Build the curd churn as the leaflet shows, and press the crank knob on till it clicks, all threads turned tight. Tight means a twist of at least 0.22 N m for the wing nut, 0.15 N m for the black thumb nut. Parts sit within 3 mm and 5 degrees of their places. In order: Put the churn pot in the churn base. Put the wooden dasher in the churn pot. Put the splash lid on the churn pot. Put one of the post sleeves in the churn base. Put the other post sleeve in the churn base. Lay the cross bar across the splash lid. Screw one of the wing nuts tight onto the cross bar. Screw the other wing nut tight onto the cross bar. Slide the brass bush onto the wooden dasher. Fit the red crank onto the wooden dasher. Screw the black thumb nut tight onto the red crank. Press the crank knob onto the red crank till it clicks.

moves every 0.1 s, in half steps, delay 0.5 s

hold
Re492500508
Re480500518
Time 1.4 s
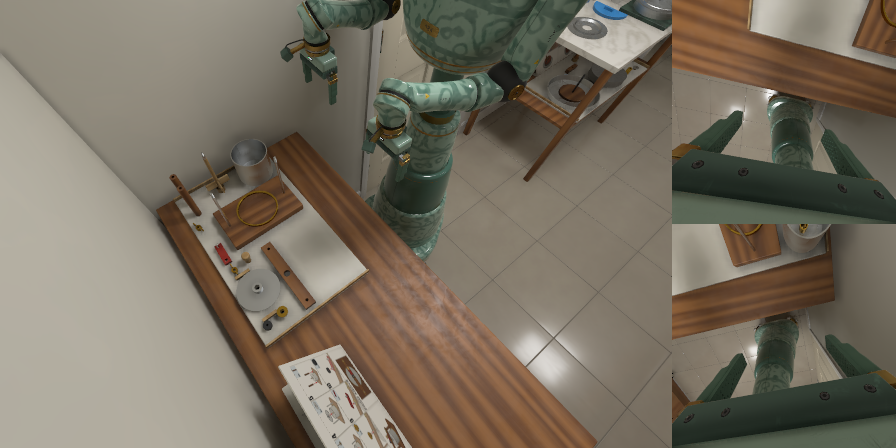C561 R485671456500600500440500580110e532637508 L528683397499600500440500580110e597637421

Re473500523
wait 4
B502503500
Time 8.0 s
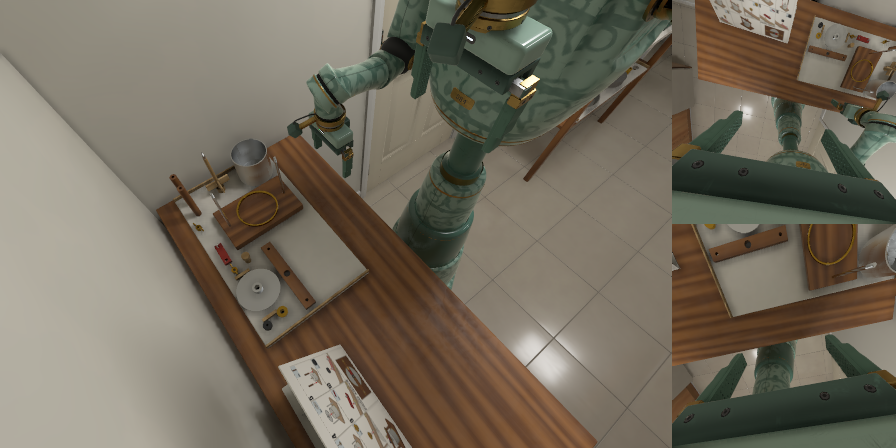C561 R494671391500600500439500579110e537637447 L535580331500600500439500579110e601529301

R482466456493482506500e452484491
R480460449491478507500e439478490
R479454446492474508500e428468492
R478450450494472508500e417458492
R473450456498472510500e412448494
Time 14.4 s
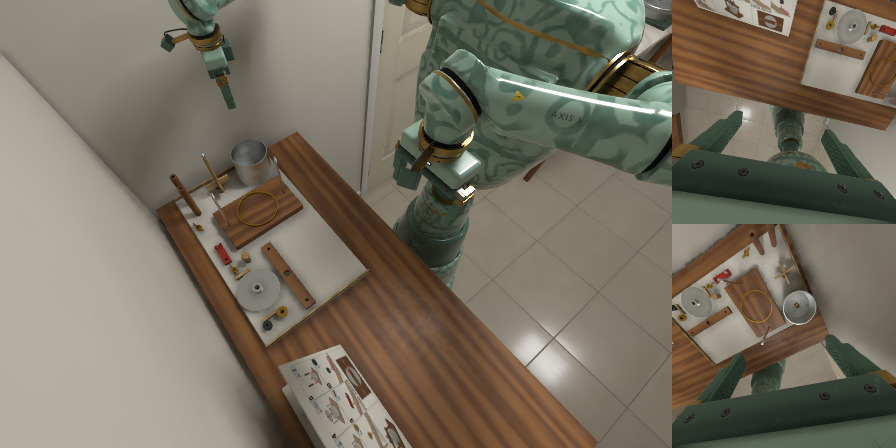C561 R427649430500600500462500593110e476599483 L535626331500600500439500580110e601569303

Re499518502 L502506501e501508503
R502500501
hold
hold
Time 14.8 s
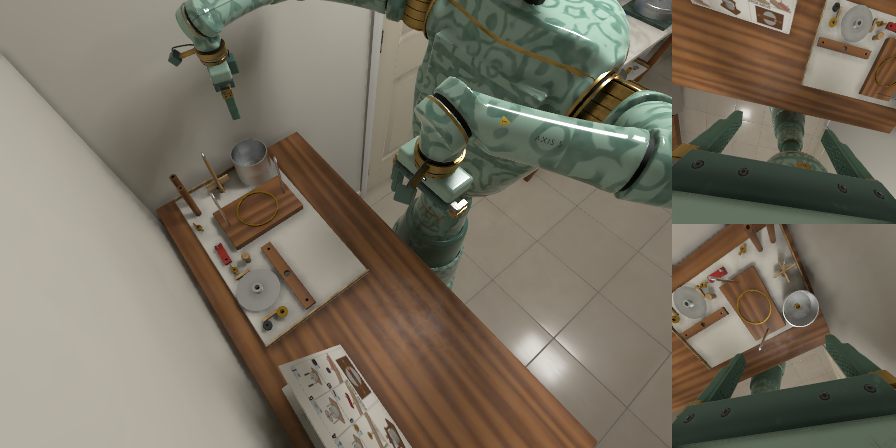C561 R427658430500600500462500593110e476609483 L535634331500600500439500580110e601576302

hold
R500502500 L500502500
R502508501e499510502 L500508500e500508500
R502518501e499522502 L500518500e500516500
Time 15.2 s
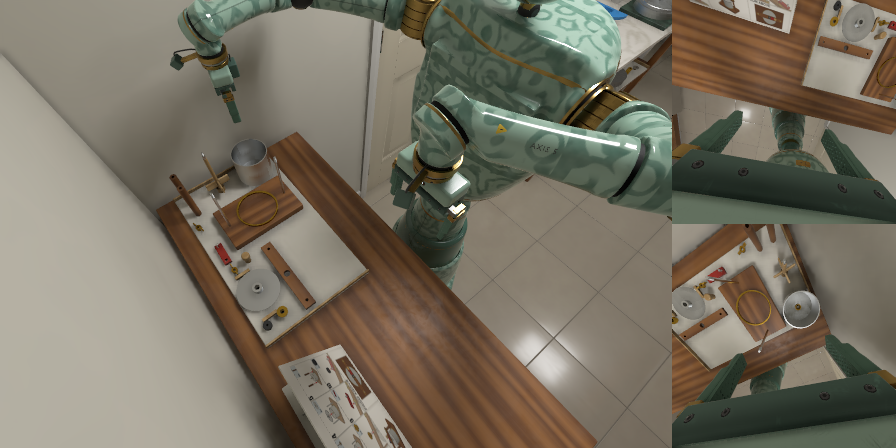C561 R427660430500600500462500593110e476613483 L535636331500600500439500580110e602579303

R500528500e497534501 L500528500e500526500
R500536500e497542501 L500536500e501534498
R500546500e497548503 L500544500e499540497
R500552500e497550503 L500552500e498546495
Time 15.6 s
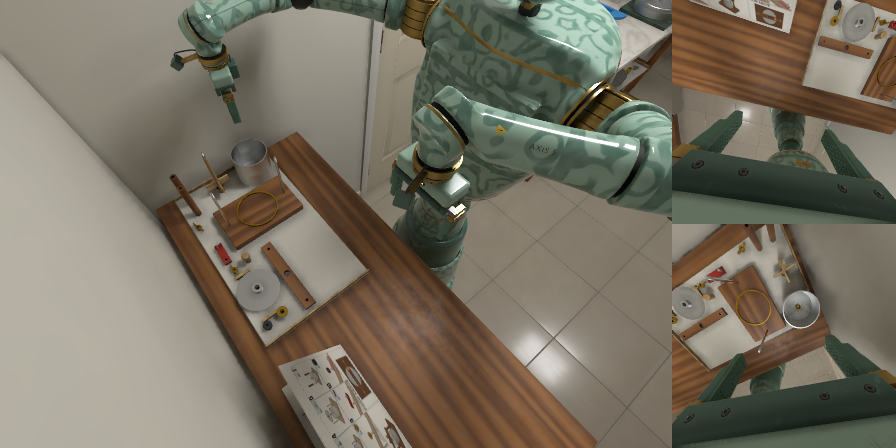C561 R427660430500600500462500593110e476613483 L535636331500600500439500580110e601579303

R500554500e497552503 L500556500e497548492
R500544500e497546503 L500544500e498542495
R502542501e497546503 L502540501e498542495
R502542501e497546503 L502542501e498542495
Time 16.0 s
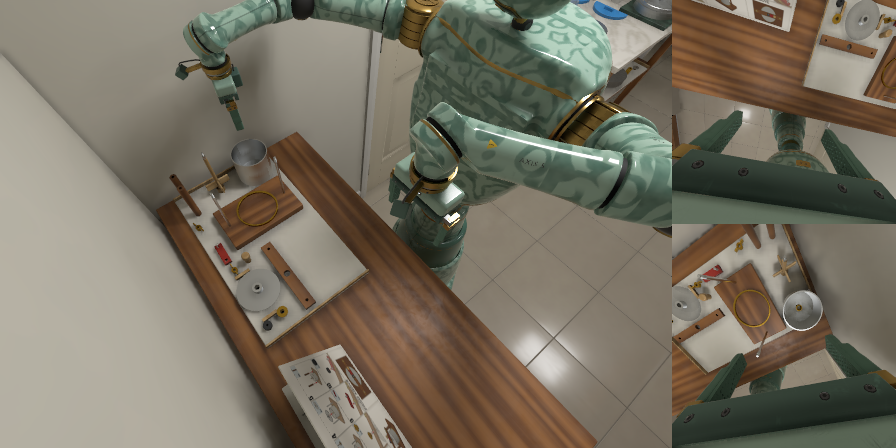C561 R427666430500600500462500593110e475620483 L535643331500600500440500580110e601585303

R500542500e496544500 L500542500e498540495
R500538500e496542500 L500538500e498538495
R502536501e495540502 L500536500e498536495
R502536501e495538502 L502536501e498536495
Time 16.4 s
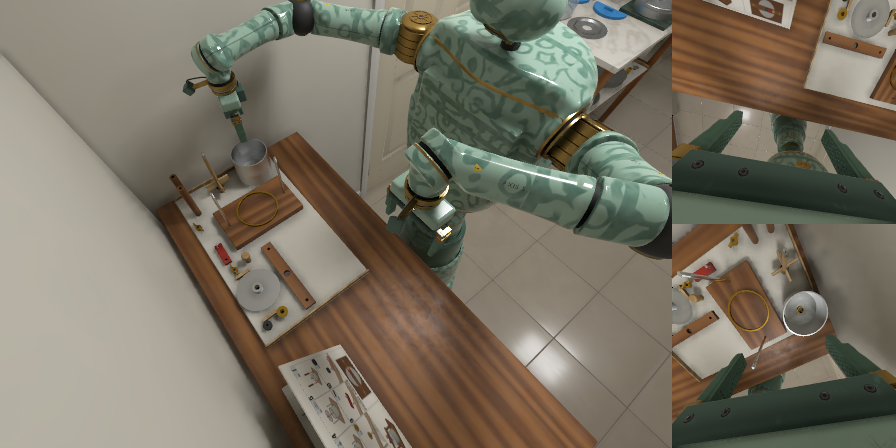C561 R427678430500600500462500593110e474631484 L534654331500600500439500580110e601595302

R500538500e495540502 L502538501e498538495
R500542500e495544502 L500542500e496540494
R500540500e495542502 L500540500e496538494
R502538501e495542502 L502538501e496538494
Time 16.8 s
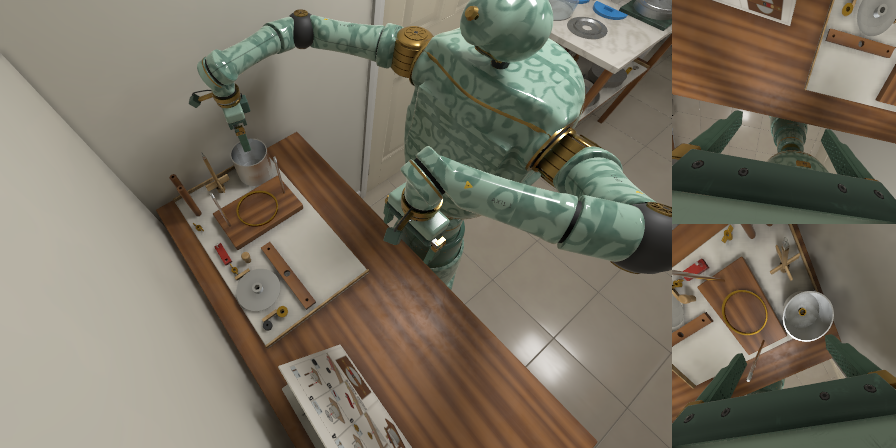C561 R427688430500600500462500593110e474641485 L534664331500600500439500580110e600604300

R502538501e495542502 L502538501e496538494
R502538501e495542502 L500538500e496538494
R500538500e495542502 L500538500e496538494
R500538500e495542502 L502538501e497538492
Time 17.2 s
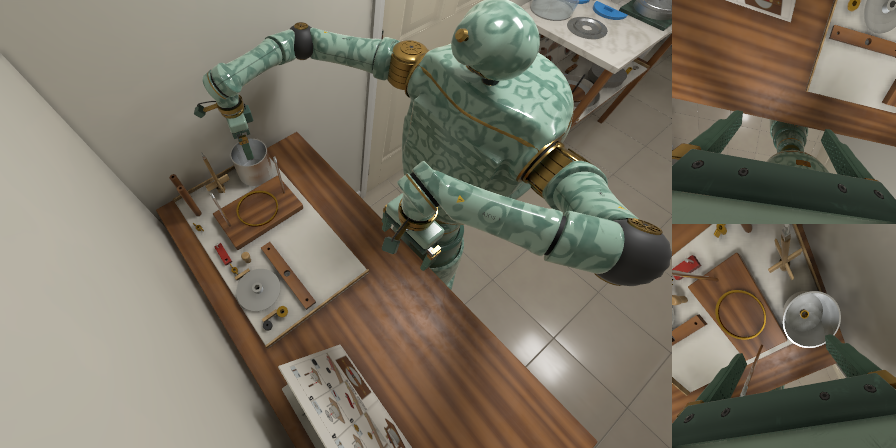C561 R427696430500600500462500593110e473650485 L534672331500600500439500580110e599612299

R502536501e495540502 L502538501e497536492
R502534501e495538502 L502534501e498534495
R502530501e494540504 L502530501e498534495
R502526501e494538504 L502526501e500532496
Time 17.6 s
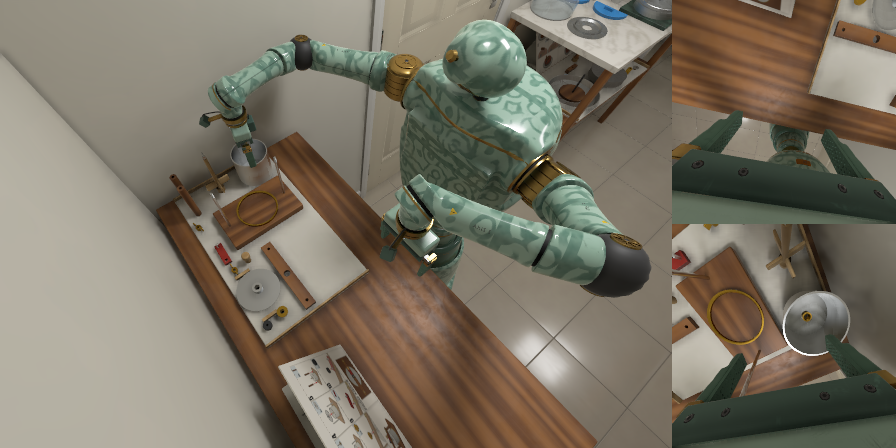C561 R427706430500600500462500593110e472660486 L534682331500600500439500580110e599621298

R502516501e497524503 L502516501
Re499512502
R502498501
hold
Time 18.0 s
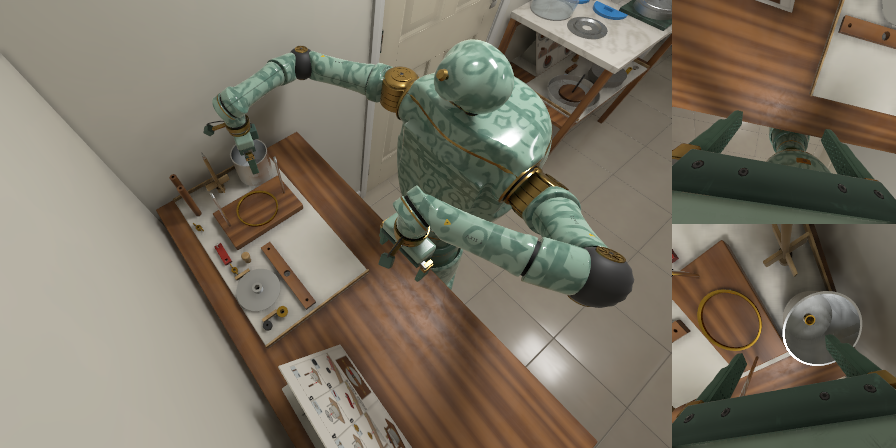C561 R427714430500600500462500593110e471669487 L535690331500600500439500580110e598629296

hold
hold
R499514502499500502460 L502500501
R501528503498500504460
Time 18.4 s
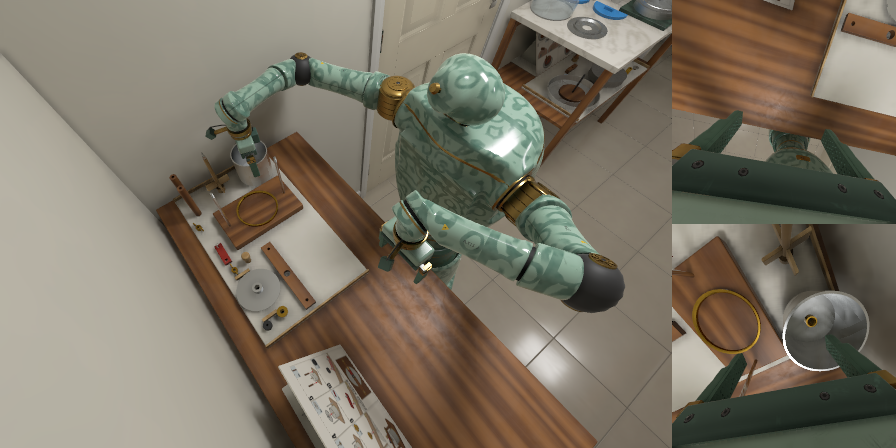C561 R427717430500600500462500593110e470675487 L535693331500600500439500580110e598633296

R501538503499500502460
R500540500500498500460
R500536500498500499460
R500530500498500499484
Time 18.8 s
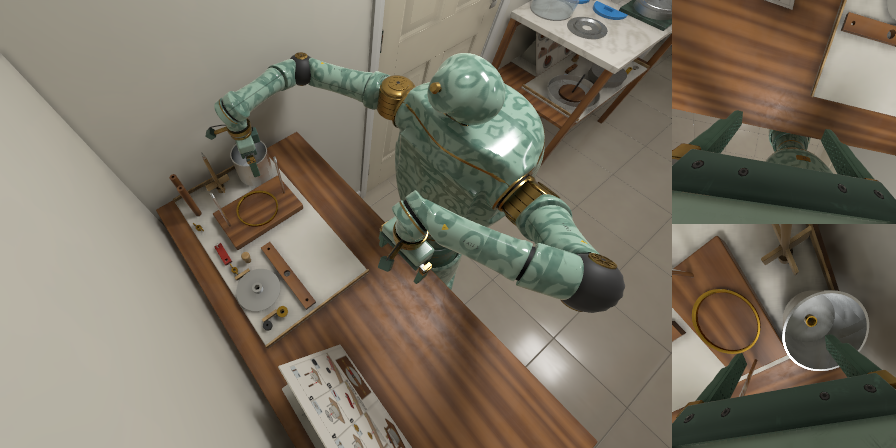C561 R427717430500600500462500593110e470675487 L535693331500600500439500580110e598633296

R502524501500500500500
R502516501
R502508501
hold
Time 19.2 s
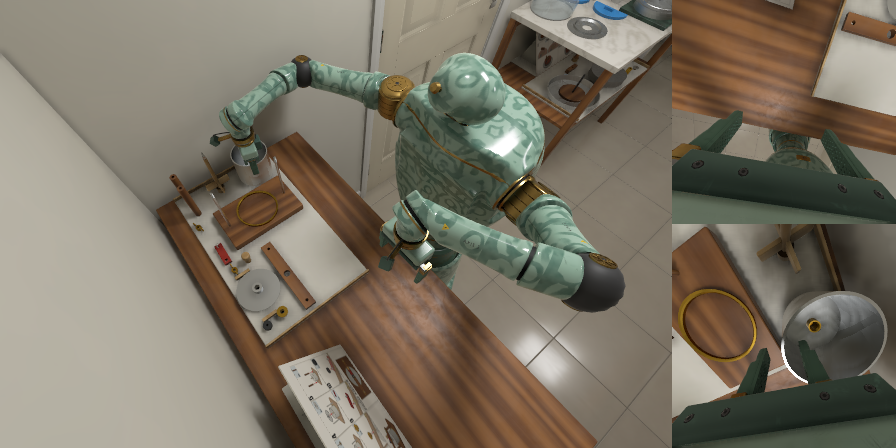C561 R427725431499600500462500592041e470678489 L535693331500600500439500580110e598633296

hold
R500500500500500500475
hold
hold
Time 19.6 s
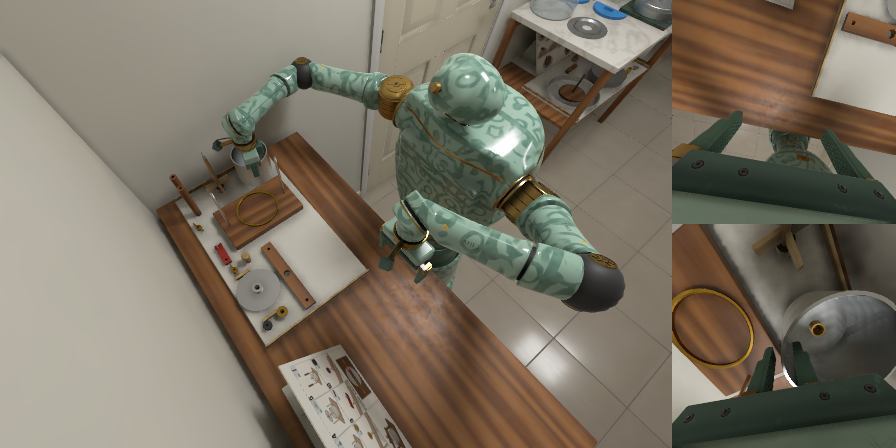C561 R427730431499600499462500592025e470680489 L535693331500600500439500580110e598633296

hold
hold
hold
R502472496500496500500
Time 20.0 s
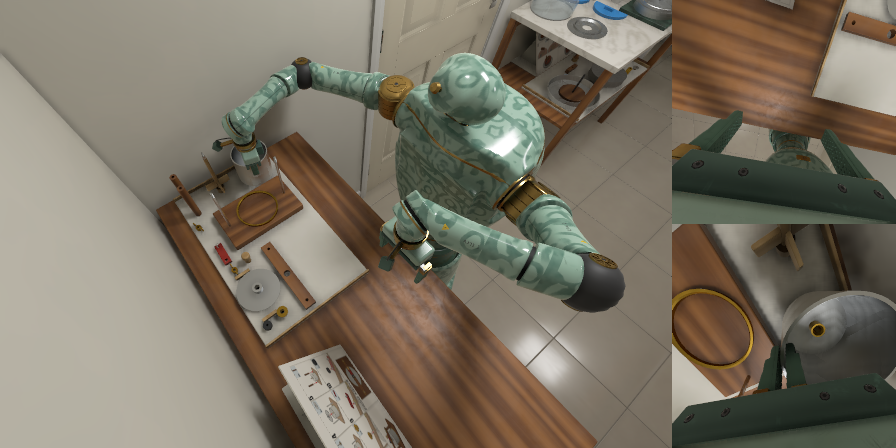C561 R427730431499600499462500592004e470680489 L535693331500600500439500580110e598633296

R504446491500490500500
R513434469500482500500
R524436443502474501500
R532452418501468503500
R537466401499464502500
R538480399500464500500
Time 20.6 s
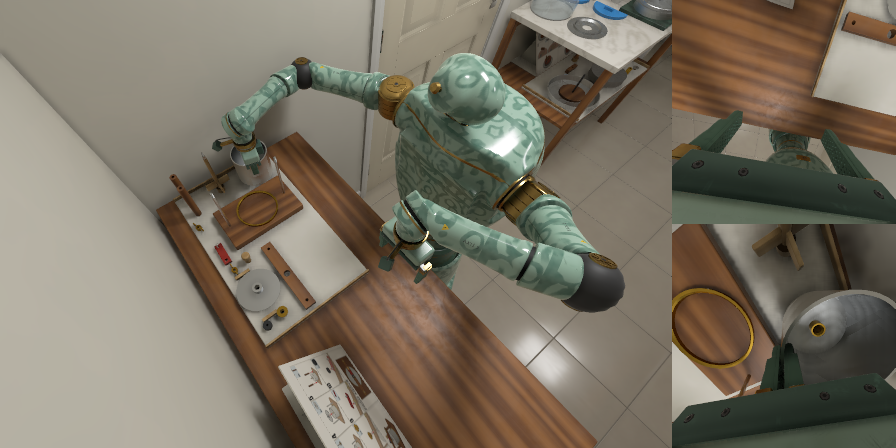C561 R427730431500600499462500592004e470679489 L535693331500600500439500580110e598633296

R535490404502466501500
R531500420501474503500
R525510435499480502500
R517520459500486500500
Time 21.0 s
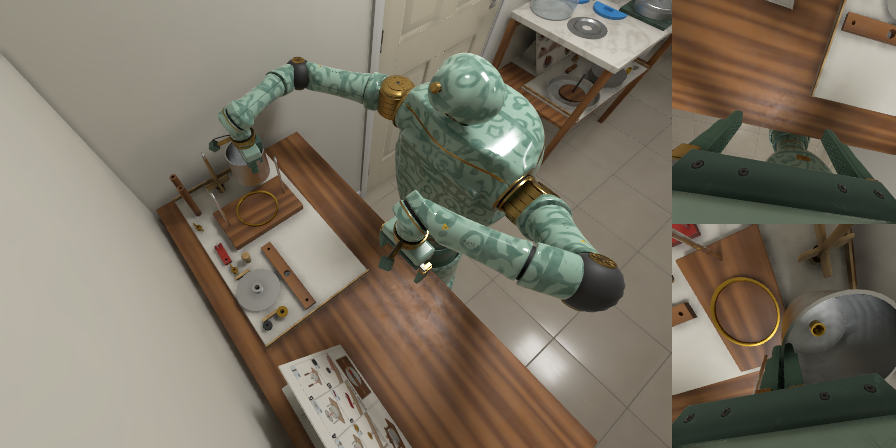C561 R432716419499600499445500583004e467675481 L535693331500600500439500580110e598633296

R508524480500490500500
R503514493
hold
hold
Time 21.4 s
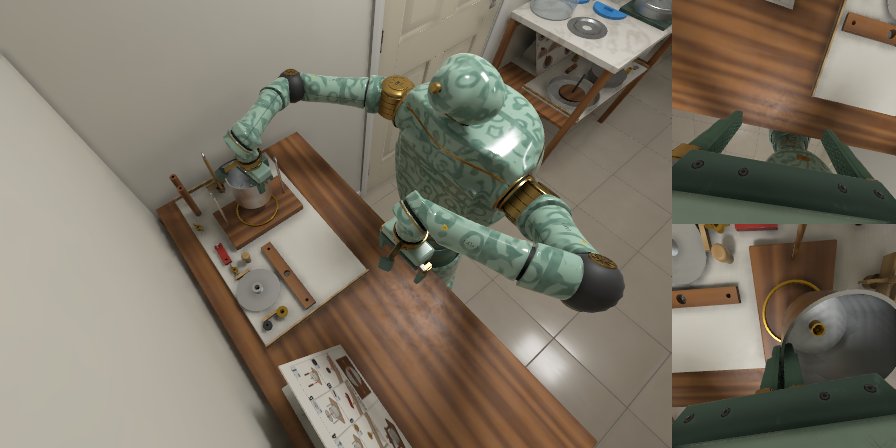C561 R439714398499600500426500567004e463673465 L535693331500600500439500580110e598633296

R501506503
R501516503501500503500
R501516503
R501514503
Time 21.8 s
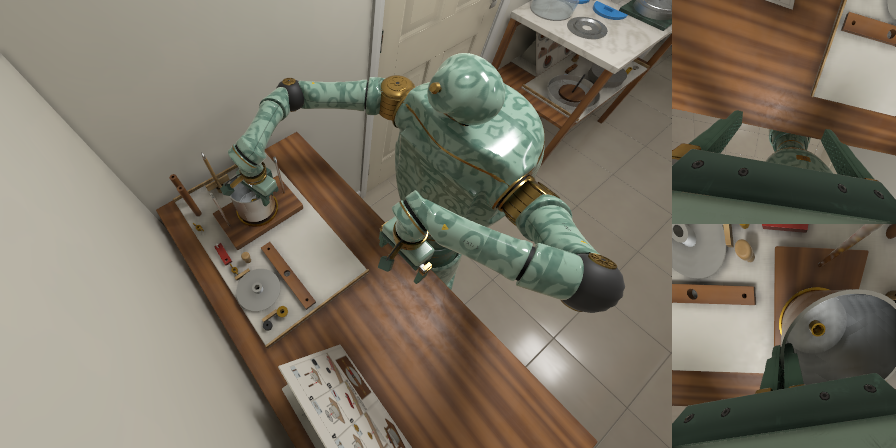C561 R441718391500600499420500561004e463676460 L535693331500600500439500580110e598633296

R502510501
R502506501
R502502501
hold
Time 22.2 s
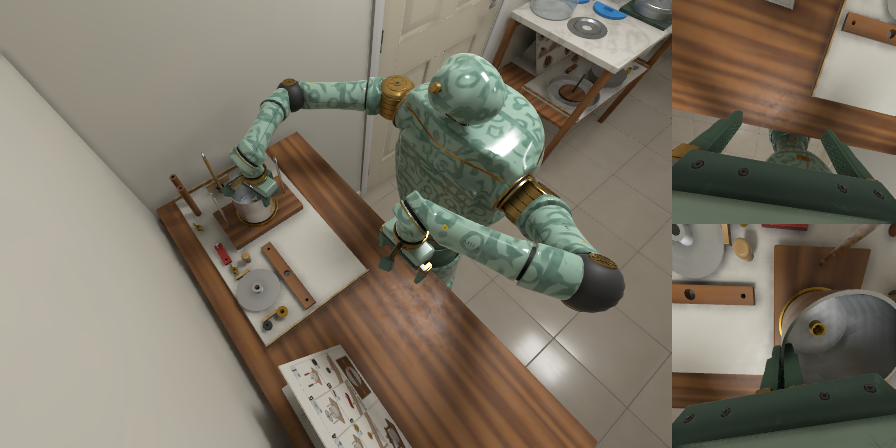C561 R441720391499600499421500561004e463677460 L535693331500600500439500580110e598633296

hold
R500502500500500500512
hold
hold
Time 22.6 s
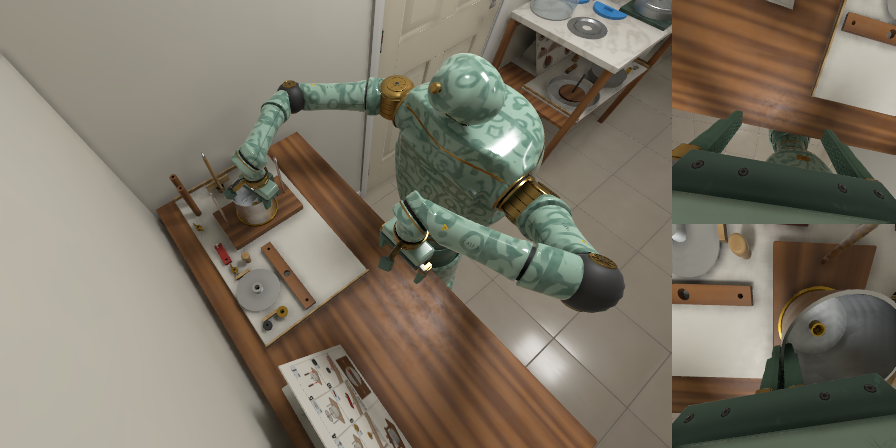C561 R441723392499600499421500561004e463679461 L535693331500600500439500580110e598633296

hold
R501498503
hold
hold
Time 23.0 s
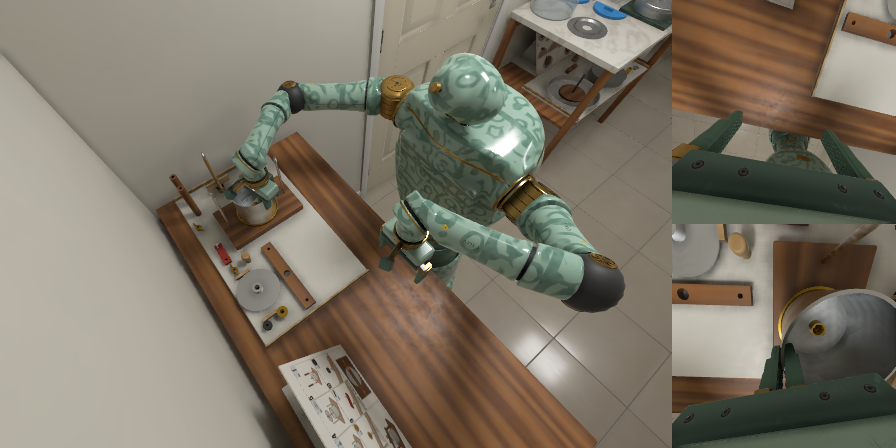C561 R441724392499600499421500561016e463679461 L535693331500600500439500580110e598633296

hold
R502472501
R499444502
R490426509499504502500
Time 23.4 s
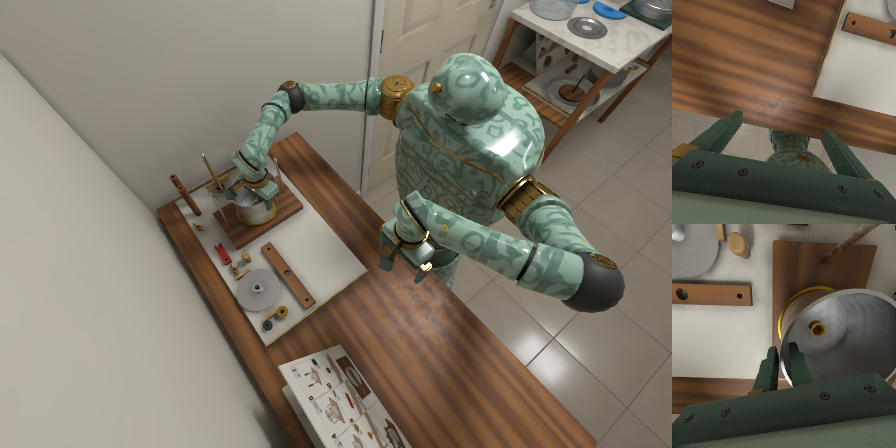C561 R441724392499600499421500561016e463679461 L535693331500600500439500580110e598633296

R475424518497512501504
R448434537494524504500
R421448554492534508504
R409460562492538510500
R406466565492542510504
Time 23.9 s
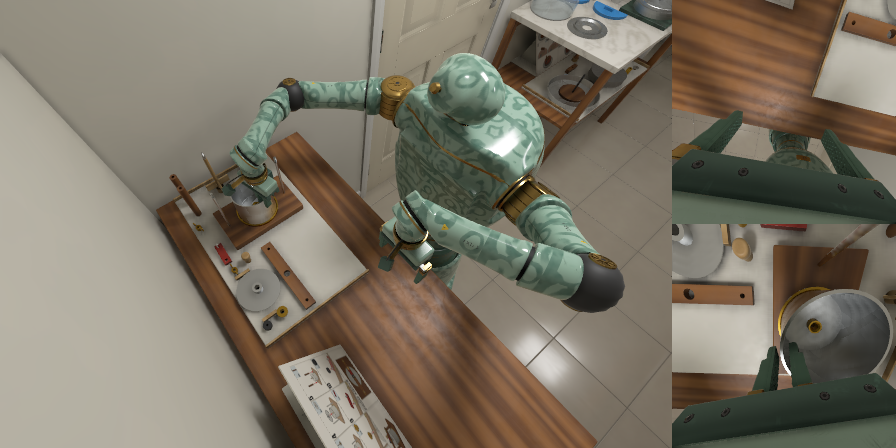C561 R441718392499600499421500561016e463676461 L535693331500600500439500580110e598633296

R404468564494542510500
R404472564495542513503
R409482562496540514500
R415492558497536512500
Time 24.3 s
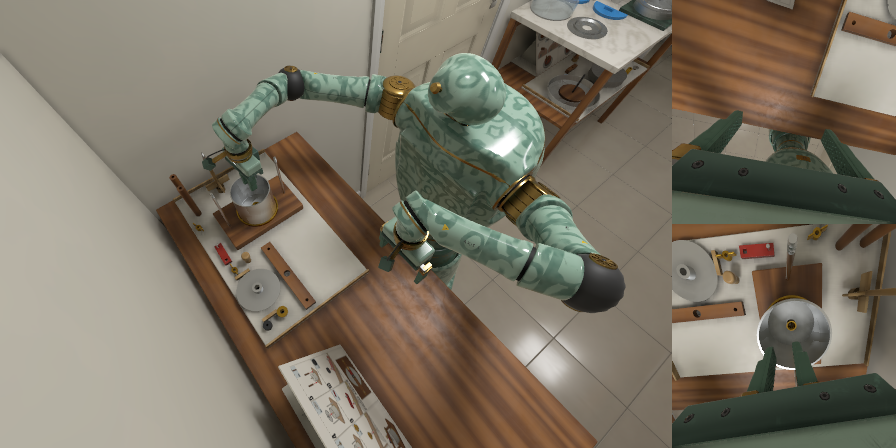C561 R430703399495600496432500573024e464668464 L535693331500600500439500580110e598633296

R431508547497530512500
R449526535498526510503
R469534522499520508500
R488534508500512506500
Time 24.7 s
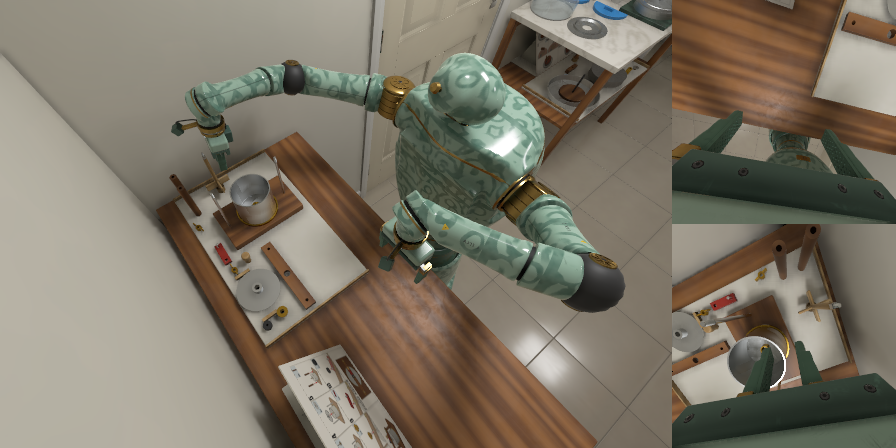C561 R409696414486599493459501591031e464666466 L535693331500600500439500580110e598633296

R497520503
hold
hold
hold
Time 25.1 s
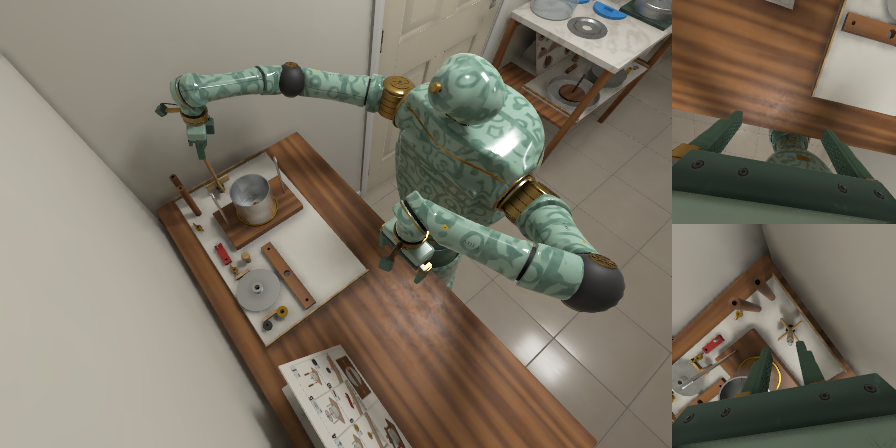C561 R395697423479598494479501598034e464667464 L535693331500600500439500580110e598633296

R501514498502500501500
R501528498
R502536501
R502538501
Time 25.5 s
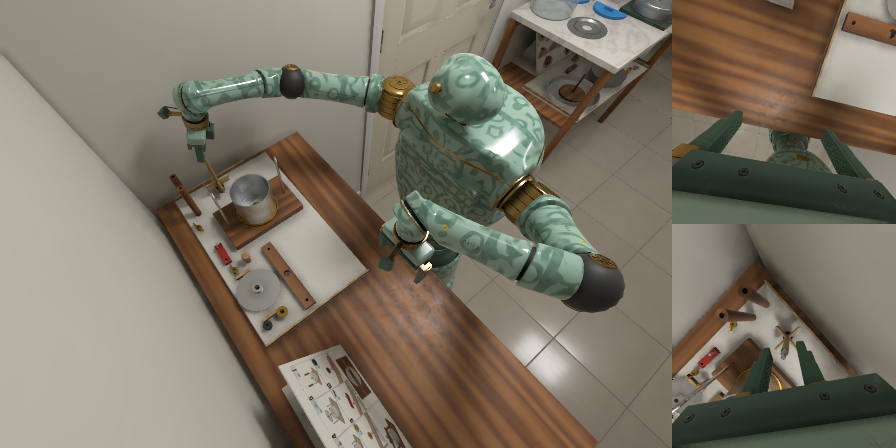C561 R392703426476597496487501599034e464669466 L535693331500600500439500580110e598633296

R502536501
R502530501
R500522500
R500516500
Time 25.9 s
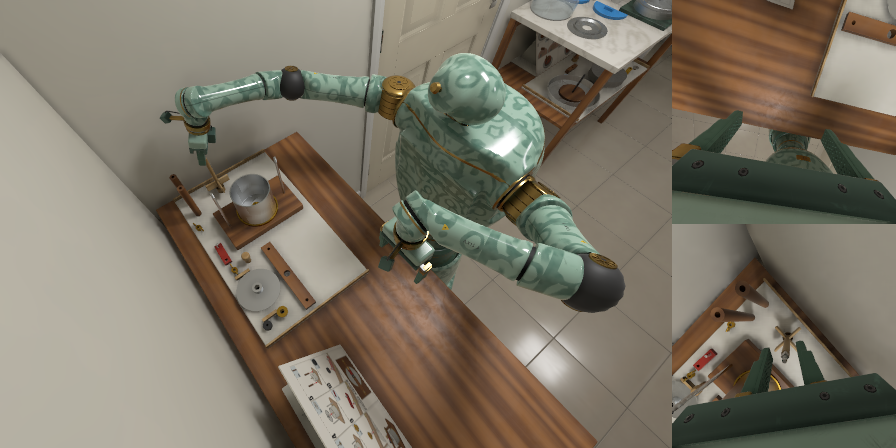C561 R392707425475597497487500599034e464671466 L535693331500600500439500580110e598633296

R502508501
R502502501
hold
R500498500500500500466
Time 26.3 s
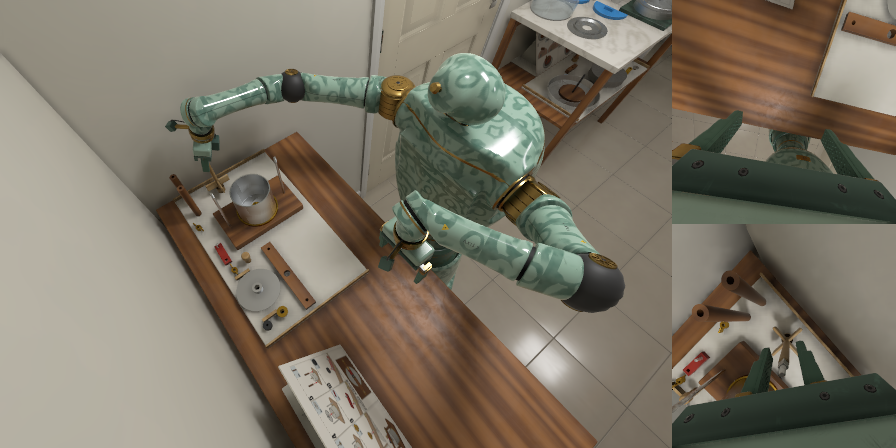C561 R392714425475597497487500599034e464674468 L535693331500600500439500580110e598633296

hold
R502498501
hold
hold
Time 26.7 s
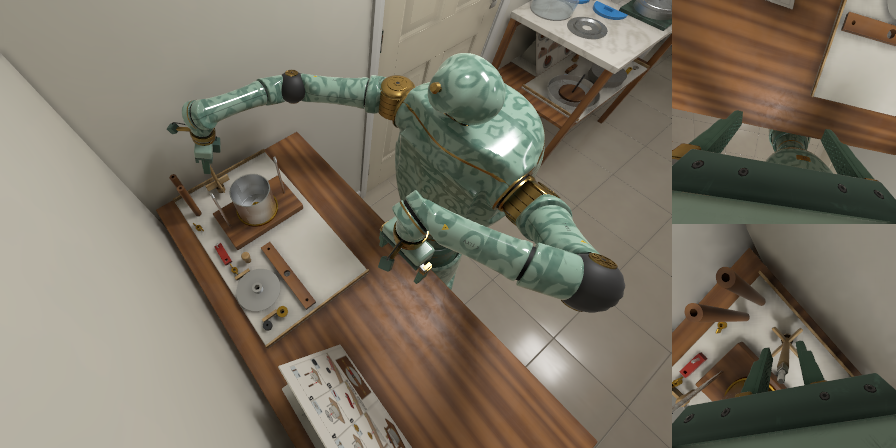C561 R392716425475597496487500599034e464676468 L535693331500600500439500580110e598633296

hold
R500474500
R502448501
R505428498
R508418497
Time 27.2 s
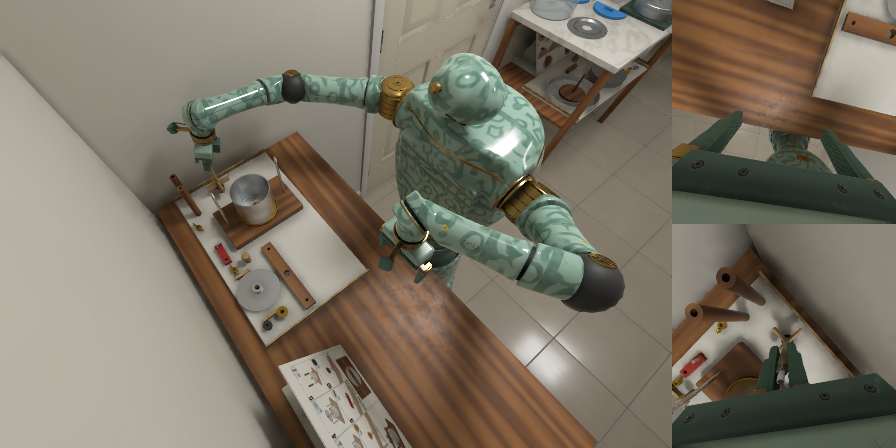C561 R392716425475597496487500599011e464676468 L535693331500600500439500580110e598633296

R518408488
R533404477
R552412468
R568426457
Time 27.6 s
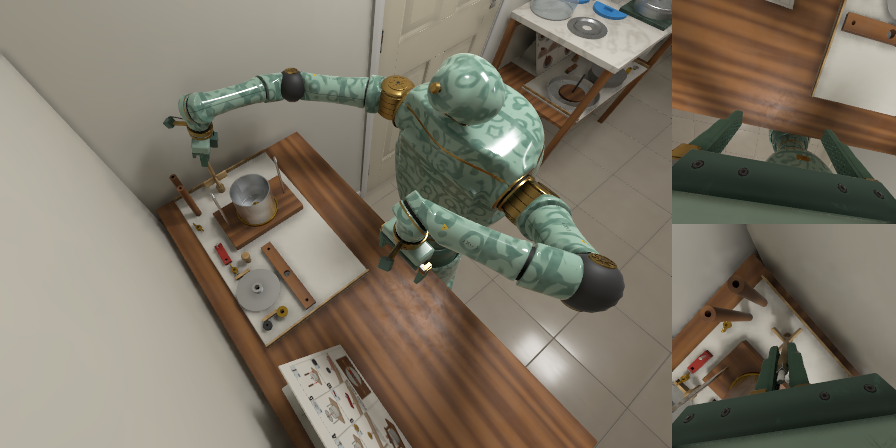C561 R392709425475597496487500599012e464673467 L535693331500600500439500580110e598633296

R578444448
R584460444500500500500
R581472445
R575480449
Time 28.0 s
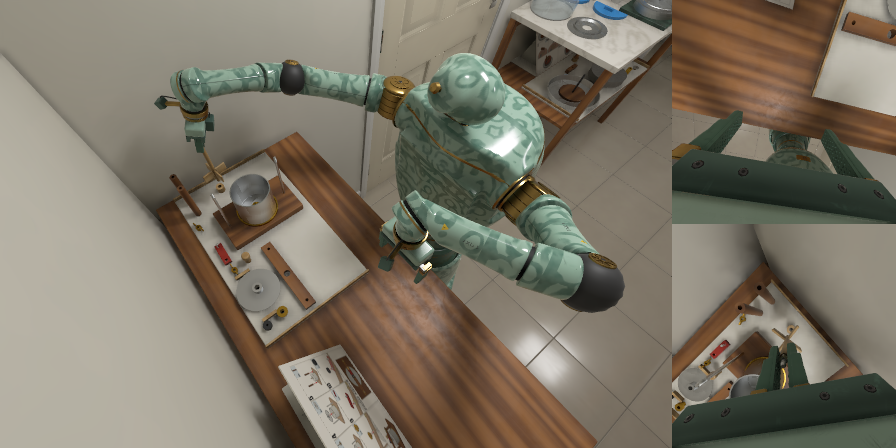C561 R397689422475597496487501599011e464664464 L535693331500600500439500580110e598633296

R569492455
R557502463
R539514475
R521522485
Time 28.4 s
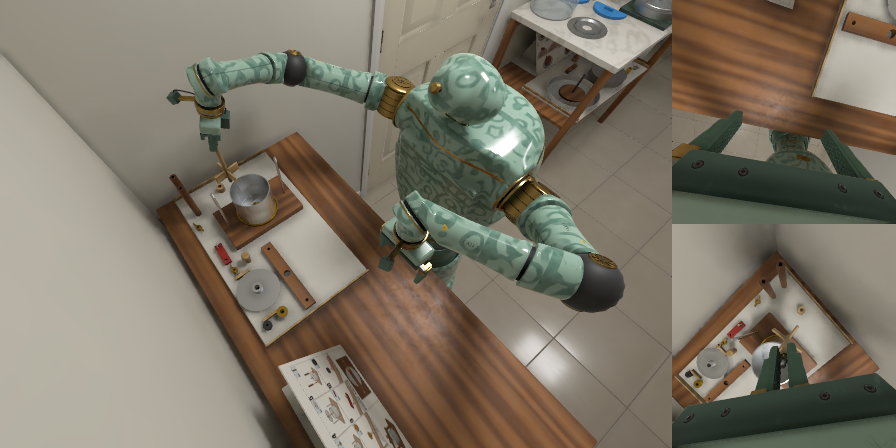C561 R414678410474596496487500599011e466657465 L535693331500600500439500580110e598633296

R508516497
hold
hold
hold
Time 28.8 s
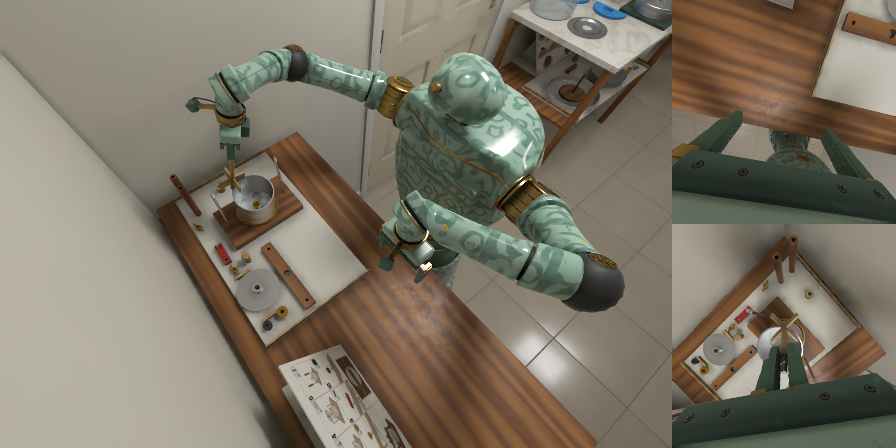C561 R427677402474596497487499599011e467653464 L535693331500600500439500580110e598633296

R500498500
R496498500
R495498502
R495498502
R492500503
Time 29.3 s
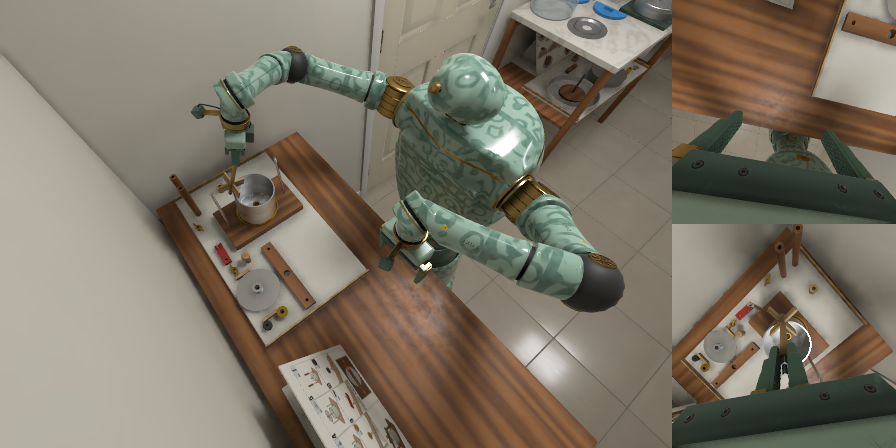C561 R428680400474597496487500599011e467655465 L535693331500600500439500580110e598633296

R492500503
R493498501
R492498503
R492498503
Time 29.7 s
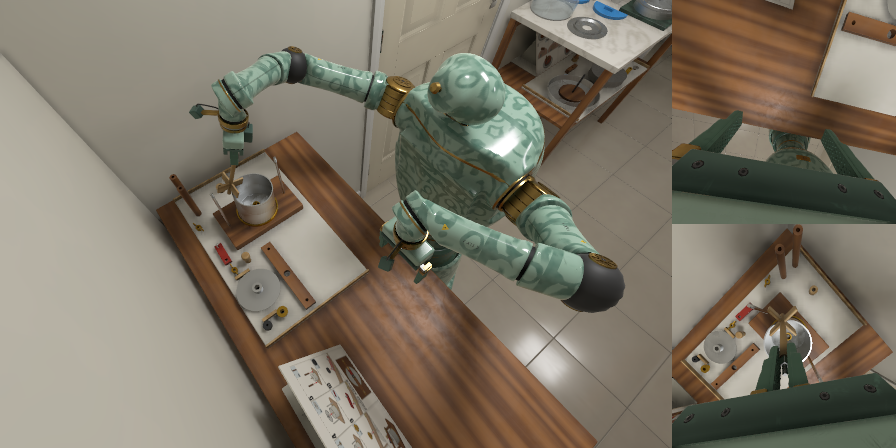C561 R427680401474597496487500599011e466655464 L535693331500600500439500580110e598633296

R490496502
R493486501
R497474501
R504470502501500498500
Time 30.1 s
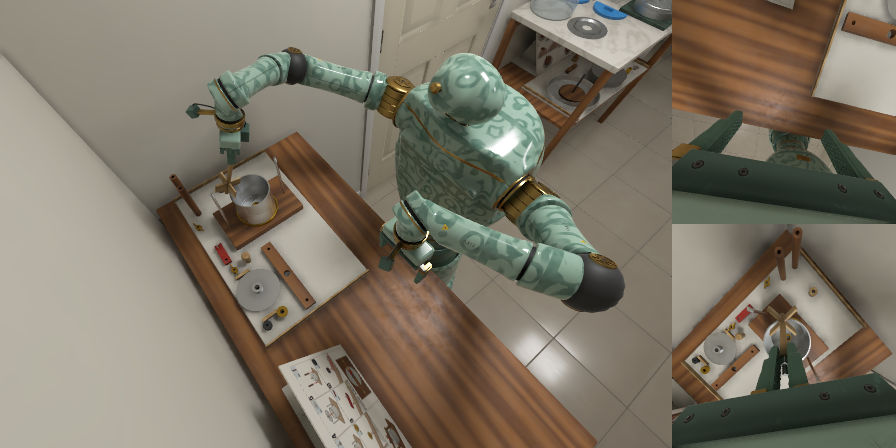C561 R425680401475597496487500599011e466655464 L535693331500600500439500580110e598633296

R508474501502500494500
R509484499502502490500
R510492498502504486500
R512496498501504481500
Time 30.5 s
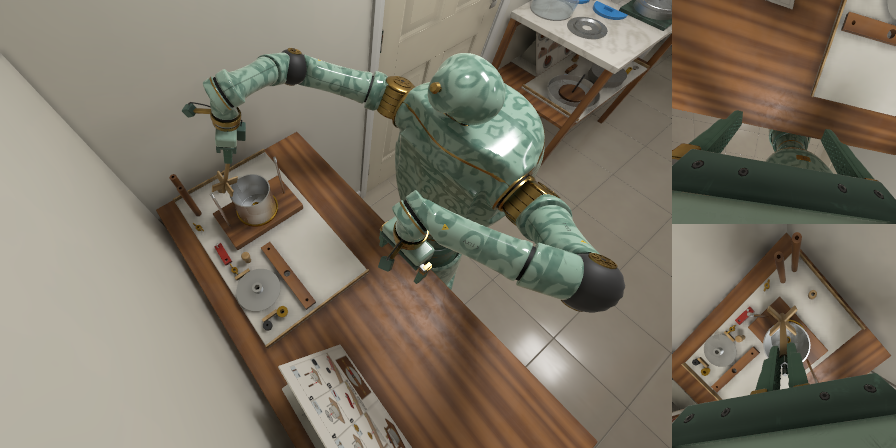C561 R423679401475597496487500599011e466655463 L535693331500600500439500580110e598633296

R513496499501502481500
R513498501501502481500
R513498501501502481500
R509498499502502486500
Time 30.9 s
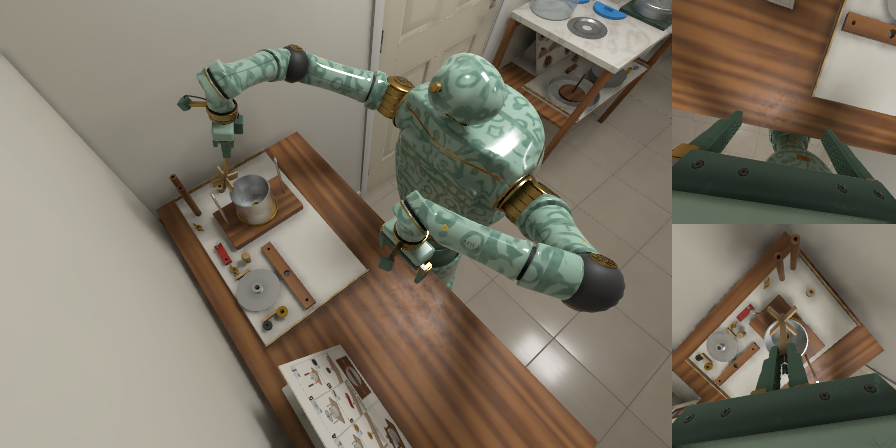C561 R424673401480598497487500599011e467650460 L535693331500600500439500580110e598633296

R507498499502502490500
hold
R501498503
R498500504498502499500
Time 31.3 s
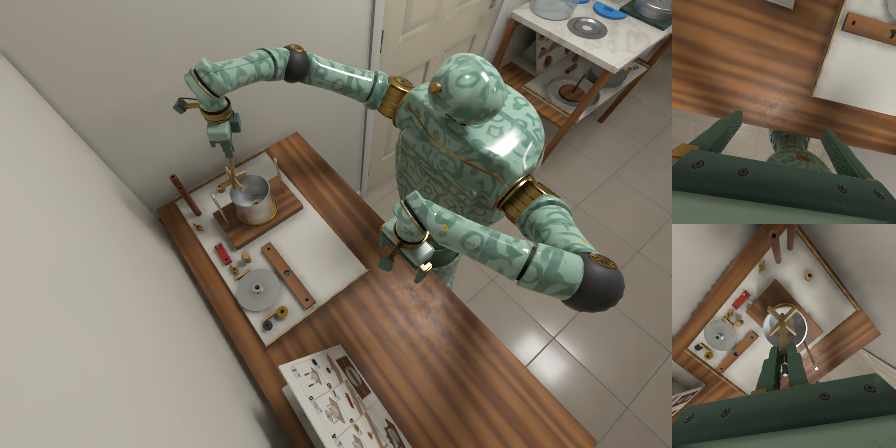C561 R427673401494600499490501599011e468647456 L535693331500600500439500580110e598633296

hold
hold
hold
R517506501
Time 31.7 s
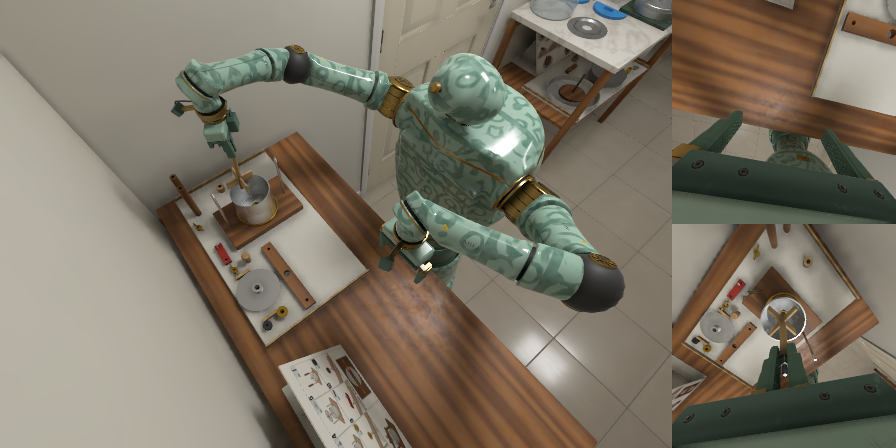C561 R428673401503600500491500600011e469646453 L535693331500600500439500580110e598633296

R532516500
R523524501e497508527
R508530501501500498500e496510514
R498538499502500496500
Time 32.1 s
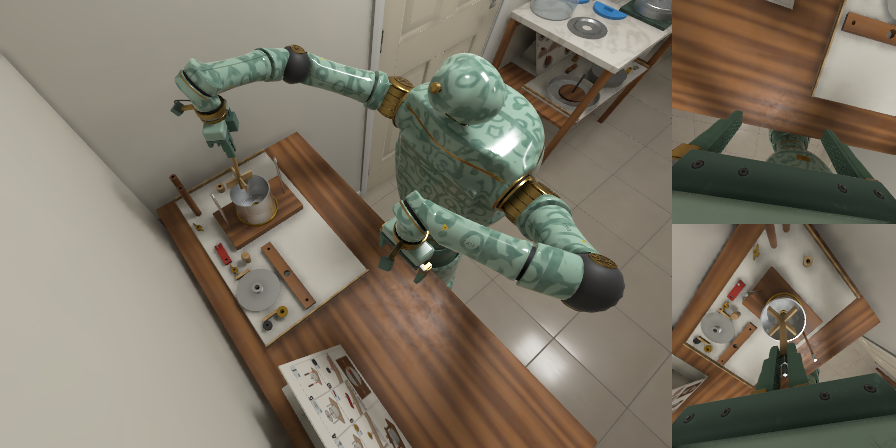C561 R428673401503600499492501600011e469646453 L535693331500600500439500580110e598633296

R496542500500500494500
R494540500500500494500
R493536501500500494500
R494530500501500492500
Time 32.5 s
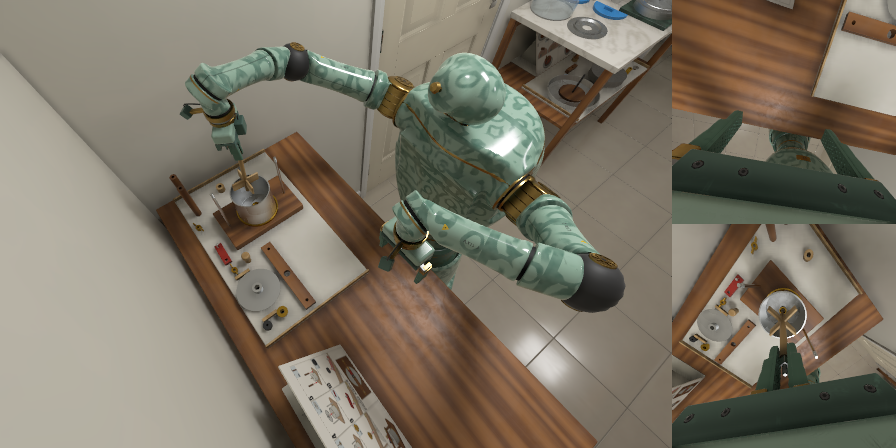C561 R432676401503600499492501600011e468647458 L535693331500600500439500580110e598633296

R494526500501502492500
R496520498
R500512500501500498500
hold
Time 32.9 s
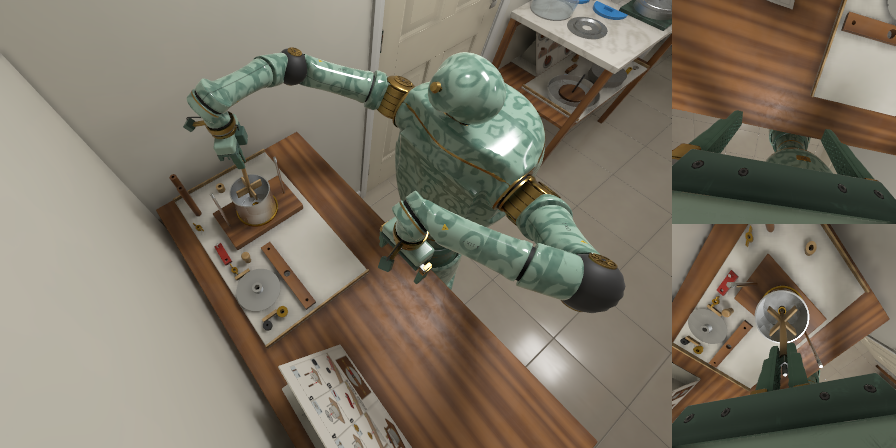C561 R431684401506600500492501600011e467652458 L535693331500600500439500580110e598633296

hold
R500498500
hold
R502500501
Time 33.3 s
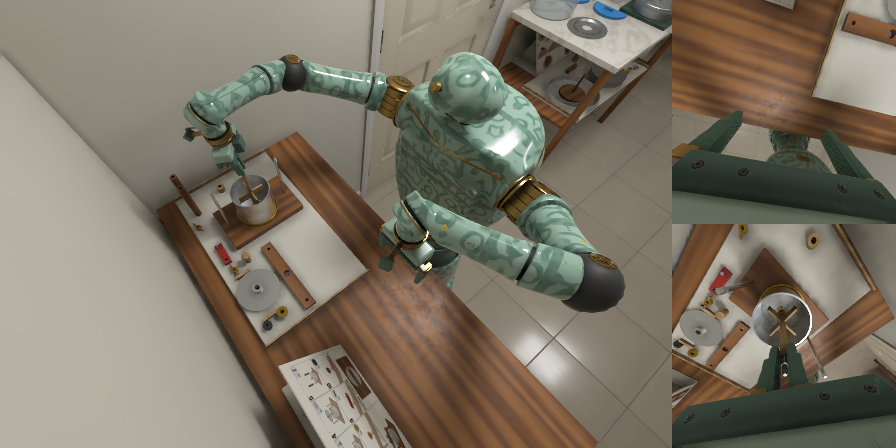C561 R430692401512599501493500600011e466655456 L535693331500600500439500580110e598633296

R502508501
R500518500
R500526500
R503528499
R502524501
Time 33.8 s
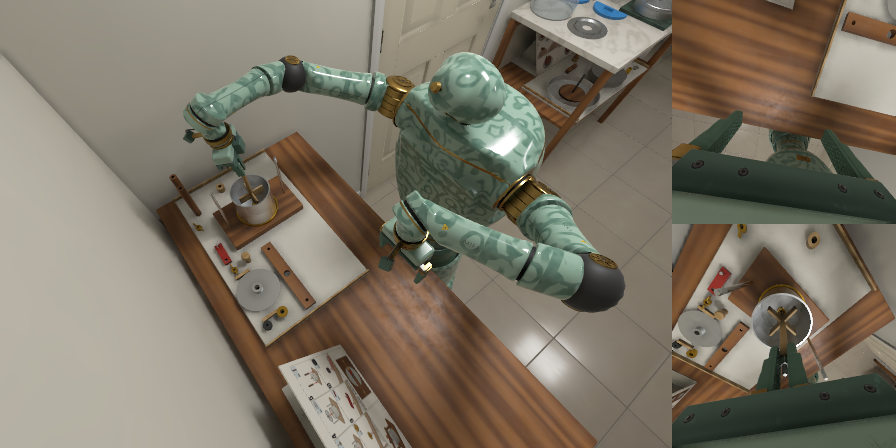C561 R429692401512599501492500600011e466655456 L535693331500600500439500580110e598633296

R501522503500500500500
R502516501
R500510500
hold
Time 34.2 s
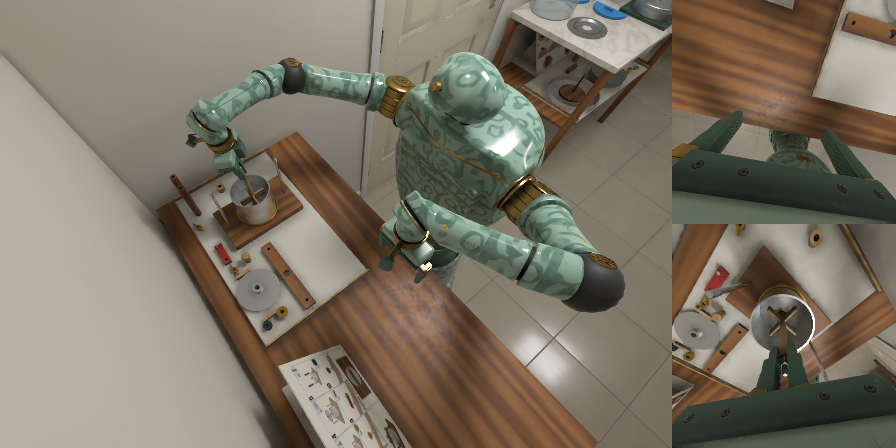C561 R429696401512599501492500600011e465657456 L535693331500600500439500580110e598633296

hold
R502500501500500500513
hold
hold
